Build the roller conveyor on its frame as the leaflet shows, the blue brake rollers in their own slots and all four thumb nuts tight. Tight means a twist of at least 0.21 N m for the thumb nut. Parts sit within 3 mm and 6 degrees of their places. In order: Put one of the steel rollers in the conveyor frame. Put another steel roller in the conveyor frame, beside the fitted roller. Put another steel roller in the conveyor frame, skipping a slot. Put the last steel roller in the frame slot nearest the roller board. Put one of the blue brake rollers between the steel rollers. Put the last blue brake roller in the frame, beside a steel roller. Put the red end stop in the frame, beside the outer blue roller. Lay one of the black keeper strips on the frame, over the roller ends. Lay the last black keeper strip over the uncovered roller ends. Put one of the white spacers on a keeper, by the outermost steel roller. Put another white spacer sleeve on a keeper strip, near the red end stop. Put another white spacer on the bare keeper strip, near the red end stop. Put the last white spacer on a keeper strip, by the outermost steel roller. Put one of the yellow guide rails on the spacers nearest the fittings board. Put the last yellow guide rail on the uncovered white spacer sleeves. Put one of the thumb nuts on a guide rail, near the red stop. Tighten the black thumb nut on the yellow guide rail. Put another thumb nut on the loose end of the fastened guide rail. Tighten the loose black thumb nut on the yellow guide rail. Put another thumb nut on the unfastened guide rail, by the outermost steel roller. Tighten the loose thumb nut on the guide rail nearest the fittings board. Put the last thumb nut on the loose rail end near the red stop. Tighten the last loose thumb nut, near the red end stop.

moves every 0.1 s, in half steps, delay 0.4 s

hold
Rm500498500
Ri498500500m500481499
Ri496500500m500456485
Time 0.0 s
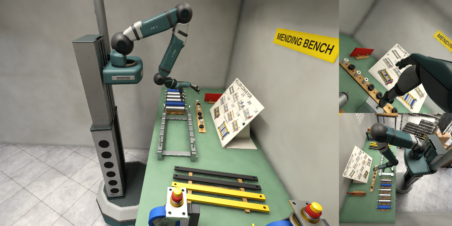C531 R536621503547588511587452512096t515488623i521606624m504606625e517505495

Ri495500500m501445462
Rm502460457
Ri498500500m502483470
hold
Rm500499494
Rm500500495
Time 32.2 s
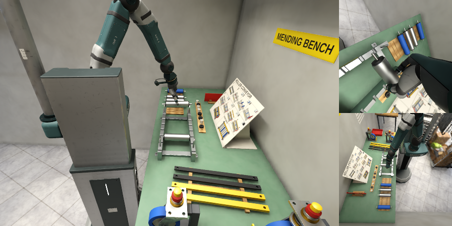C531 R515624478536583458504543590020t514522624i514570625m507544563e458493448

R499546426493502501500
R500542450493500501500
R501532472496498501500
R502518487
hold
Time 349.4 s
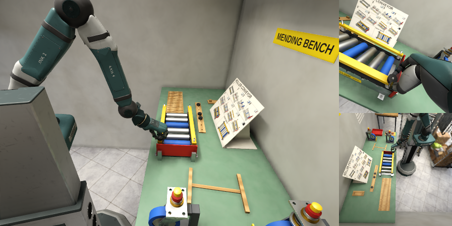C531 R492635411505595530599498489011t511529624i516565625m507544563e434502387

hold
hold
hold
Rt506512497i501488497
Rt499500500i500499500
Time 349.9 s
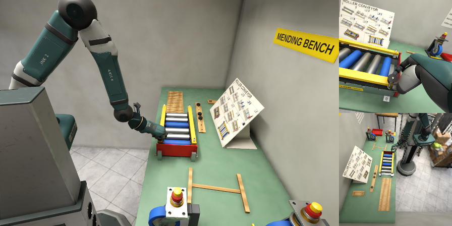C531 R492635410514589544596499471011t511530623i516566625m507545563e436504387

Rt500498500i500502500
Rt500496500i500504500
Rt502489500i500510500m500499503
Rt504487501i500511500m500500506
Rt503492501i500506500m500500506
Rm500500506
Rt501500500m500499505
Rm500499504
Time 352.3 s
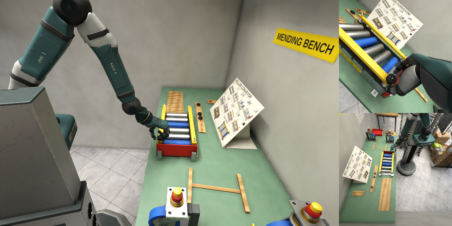C531 R493635410501599511599497513025t515519624i515575625m506543575e433502388

R497500506480470488500
R497500506480470488500
R496502504480472488500
R497502503483474488500
R499500501490484493500
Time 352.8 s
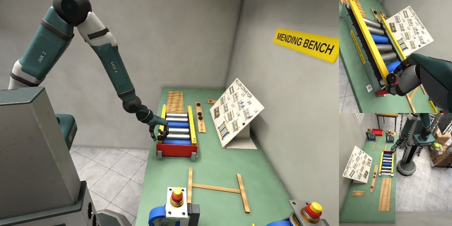C531 R493635410508599491590497543025t515519624i516575625m506543575e432501389

hold
R500500500
R500500500500500500500
R500500500t500505500i499496500
hold
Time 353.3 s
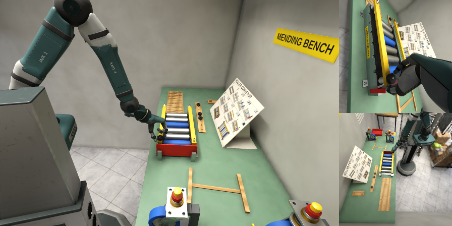C531 R493635411521596480578496563025t515519624i516575625m506543575e432502390

R497502500i500495500
Rt500504500i500495500
Ri500495500
Rt500503500i500495500
R500500500501502501500t500504500i500499500
R501500499507510504500
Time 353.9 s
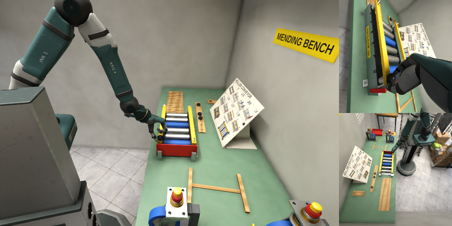C531 R492635411521596479577496563018t515524624i515570625m506543575e432502391

R503498497514520509500t501505499i501492498m500500499
R503498497518526513500t502516495i503480494m500500497
R503500497518528513500t503527489i505470488
R502500496518528510500t504530488i505469487m500500497
R502498496520528509500t506531488i505469487m500500497
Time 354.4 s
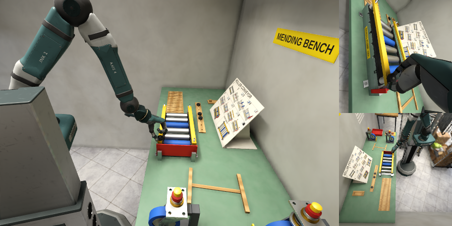C531 R492635411520596481579496561013t515527624i515568626m506543575e432502390

R503498494518528508500t508530488m500500497
R502498493518528508500m500500497
R502500493518528508500t511531488m500500497
R500500492520528506500
R500500492518528505500t513531488m500500497
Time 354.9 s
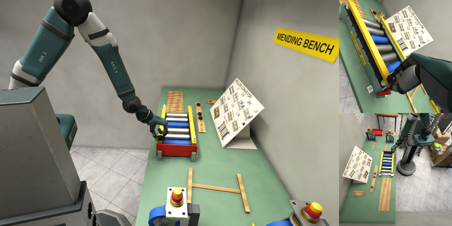C531 R493635411507600494592496540010t511529624i516565625m507543570e432502389

R500500492520528503500
R499500493520528503500t514531488m500500497
R497502491521528502500
R497502491521528502500t516531488m500501499
R497502494523528501500
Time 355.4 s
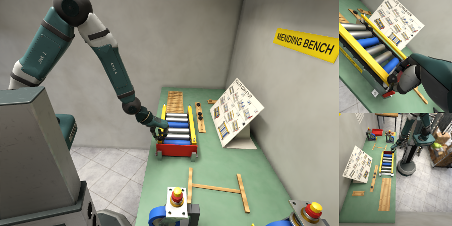C531 R493635411501599512599497514010t508529624i517564625m507543566e433502388

R497502497523526498500
R497502497523526498500t517529488m500501499
R497502497524526496500
R499502499523524495500
R500502500516516496500t519528488
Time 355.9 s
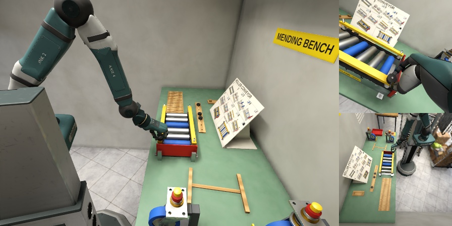C531 R493635410504596528600499491009t508530623i517564625m507544563e434502387

hold
hold
Rt515521493i502477491
Rt506507499i500492498
Rt500499500i500501500
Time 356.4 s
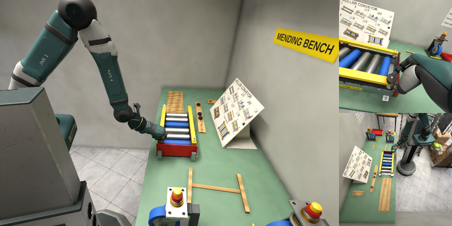C531 R492635410513589543596500471008t508532622i517565626m507545562e436504387

Rt501497500i501503500
Rt502495500i501504500
Rt506485501i500512499m500499505
Rt509483502i500510500m500498507
Rt507489502i499505500m500499508
Rt504497501m500500506
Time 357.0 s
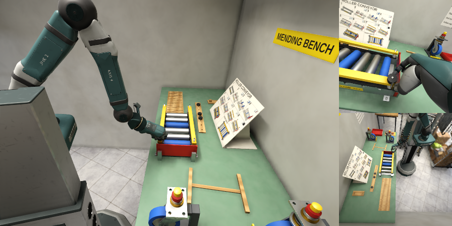C531 R492635410514589544596500471012t506530622i516568626m507545562e436504387

Rt501502500i499499500m500500505
hold
hold
R497488494
R496474487500502500500i500499500
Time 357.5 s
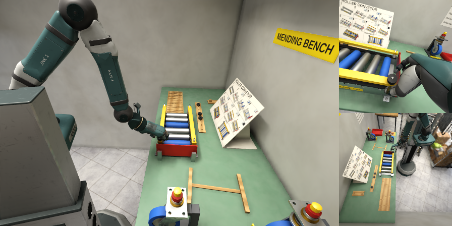C531 R492635410514589544596500471031t515515624i516578626m507544572e437504387

R492460483499502499500t500505500i500494499m500500499
R488454487496498498500t500502500i500498500m499500500
R490462510493492498500t500507499i500493499m500500499
R491478537493484498500t500499500i500502500m500500501
R490494568492474497500i500502500
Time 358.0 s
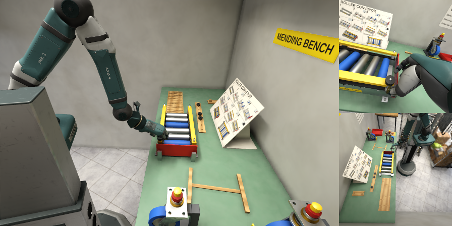C531 R492632408515589544595499470029t515516624i515577626m507543574e434502386

R488502592492468497500t500497501
R485508606492466497500
R484508614493464496500
R482510617493464496500
R480510618492464497500
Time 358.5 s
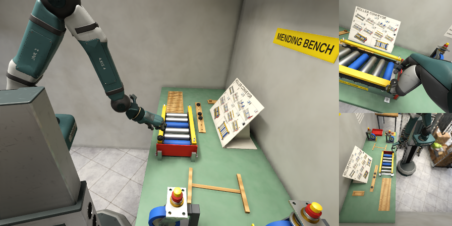C531 R489625414512591540598496481024t515519624i515574625m506543574e426497387

R480510618492464497500
R480510618490464496500
R480512618492466494500
R480512618492466494500
R482514620490468496500
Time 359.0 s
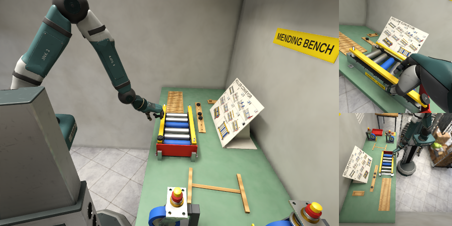C531 R485627442503594535599492512026t515518625i515575625m506543575e426500399

R483514618490470496500
R484516617492470494500
R489518616492470494500
R490520617489472494500
R493522617489472494500
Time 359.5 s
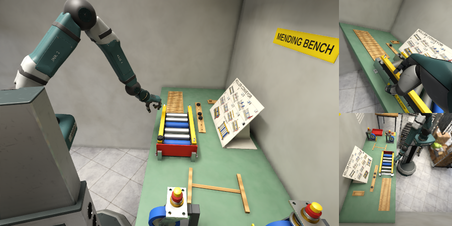C531 R480631471497596526590491543026t515518625i515575625m506543575e426506413

R494524616490472493500
R496526614490474493500
R497526613490474493500
R497526610490474493500
R499524600490476493500
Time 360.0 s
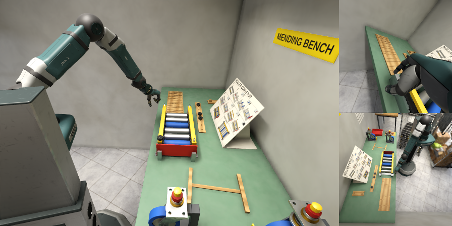C531 R477636500496599516575492565026t515518625i515575625m506543575e426518427

R499522586492480494500
R498516565496486496500
R499510542497492497500
R499504523499496499500
hold
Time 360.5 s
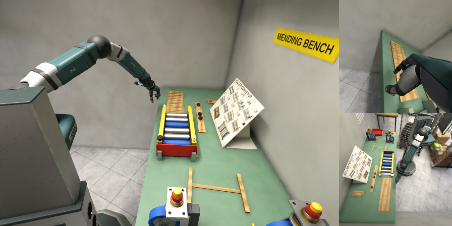C531 R477643530500600504556496583026t515518625i515575625m506543575e426537440

hold
hold
hold
B506500494
B516500485
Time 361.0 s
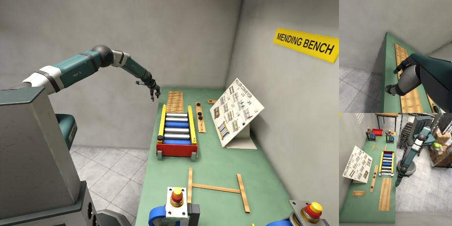C531 R477645538501600502551498586026t515518625i515575625m506543575e425548445

B528499473
R501504504 B538499463
R503502500 B548498453
B556497446
B563497439
R501502501 B567496437
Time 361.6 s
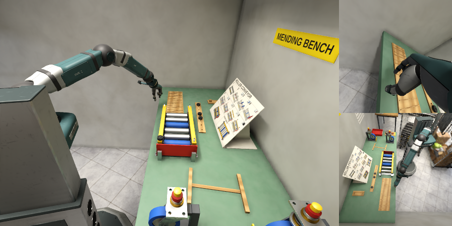C531 R480645539502600502554497584026t515518625i515575625m506543575e427548449

B569496434
B569496433
B568496436
B564496438
B559497444
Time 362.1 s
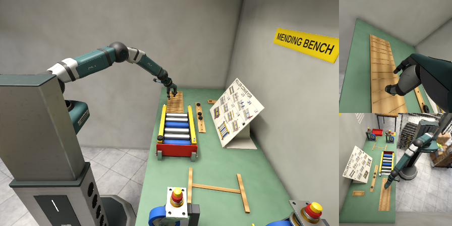C531 R511645546502600502570497571026t515518625i515575625m506543575e440548468

B551497452
B541498461
R499498499 B531498471
R497498500 B520499483
R497498500
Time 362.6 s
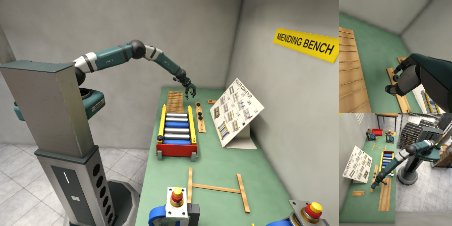C531 R547645546502600501585498553026t515518625i515575625m506543575e459548486

hold
hold
hold
hold
hold
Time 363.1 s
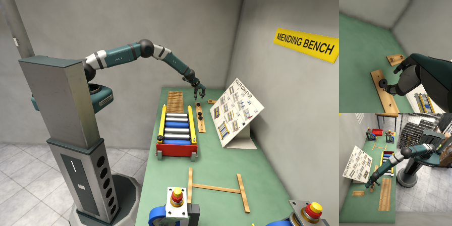C531 R561645545502600501589498545026t515518625i515575625m506543575e468548493

hold
hold
hold
hold
hold
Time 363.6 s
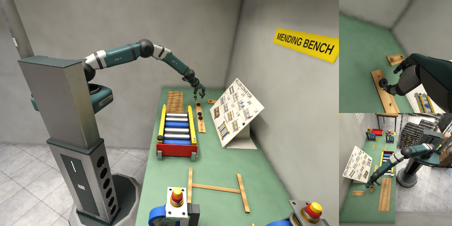C531 R560645545502600501589497545026t515518625i515575625m506543575e468548493

hold
R501524501
R503548503
R503556503
R501546501
R500536500
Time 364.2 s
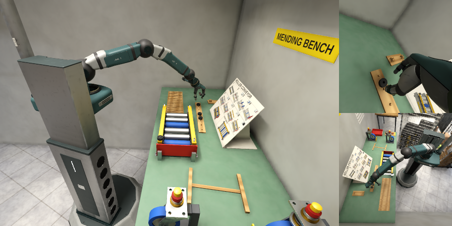C531 R560645544502600501589497545026t515518625i515575625m506543575e468548493

R500528500t500507500i500496500
R501516501
R500508500i500496500
Rt500505499i500496500
Rt500505499i500496500
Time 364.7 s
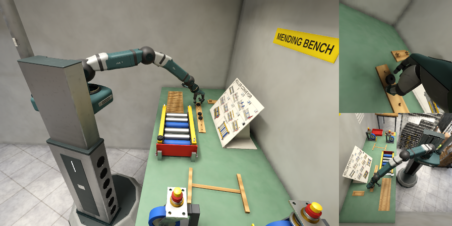C531 R561657545502600501589498545026t515518625i515575625m506543575e469557494

Rt500504500i500496500
R500500500t500503500i500496500
Rt500501500i500498500m500500499
Rt500505498i500495498m500500497
Rt501509497i501491497
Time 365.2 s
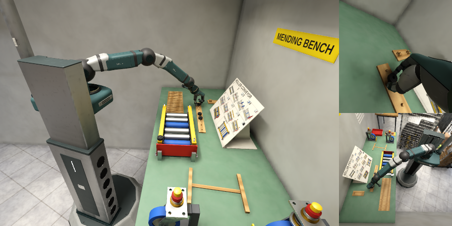C531 R561659545502600501589497545014t515527624i515569625m506543575e469559494

Rm500500497
Rt501509498i501492498m500500497
Rm500500497
Rm500500497
Rm500500497
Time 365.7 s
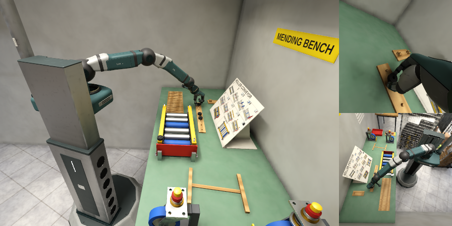C531 R561659545502600501589497545012t515528624i515567625m506543572e469559494

hold
R500498500t501508498m500500497
R500488500
R500472500t501507499i501493499m500501497
R497454497
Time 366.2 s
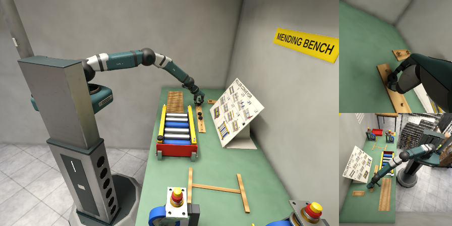C531 R561659545502600501589497545012t515528624i515567625m506543567e469559494

R492442494i501494499
R472442480500502500500m500501499
R451448466
R432458452500504503500
R419464444t500506498
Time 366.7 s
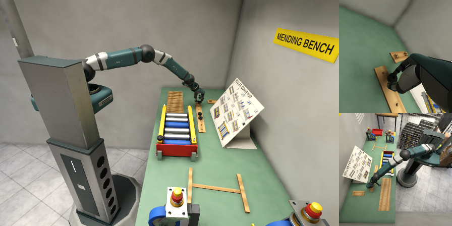C531 R561652544503600501589497545013t515528624i515567625m507544563e469555494

R415466440499504501500
R415466440
R417466439499504501500
R417466439500504503500
R415466440500504503500
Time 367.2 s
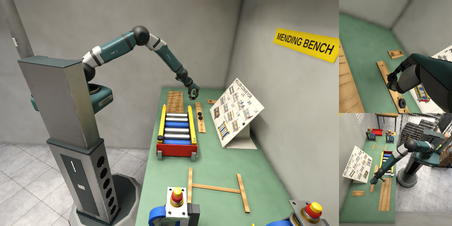C531 R548641535502600502590497543013t515528624i516567625m506545562e463531489

R415466440499504501500
R417468439499504501500
R415472437499506501500
R415476437499506501500
R415482437499506501500
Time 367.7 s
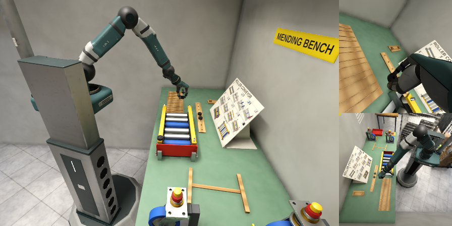C531 R526632520502600502591497540013t515528624i516567625m506545562e451511481

R425492442
R439504453499504501500
R463518469
R481524483500502500500
R493518493
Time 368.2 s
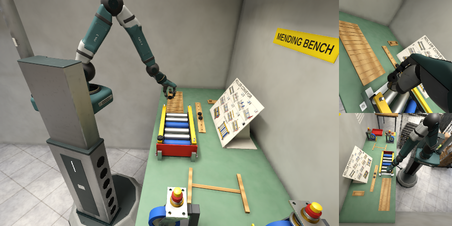C531 R502625502502600501593497536013t515528624i516567625m506545562e436497473

hold
hold
Rt502506499
hold
hold
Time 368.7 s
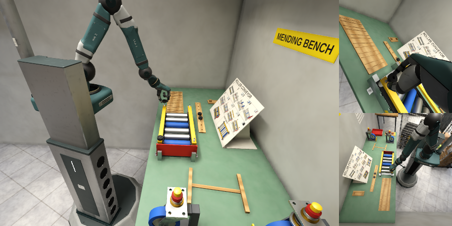C531 R495629496503600501594497534013t515528624i516567625m506545562e435496471

hold
R500508500501502501500
R501516501
R501518501501502501500
R500514500
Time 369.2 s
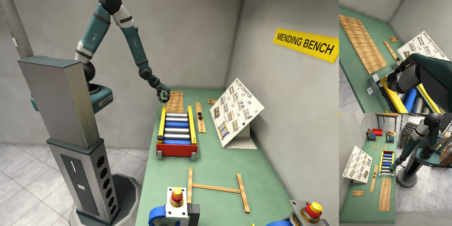C531 R495629496503600501594497534013t516528624i516567625m506545562e435496471

R499508499t500507499
hold
hold
hold
R500504500
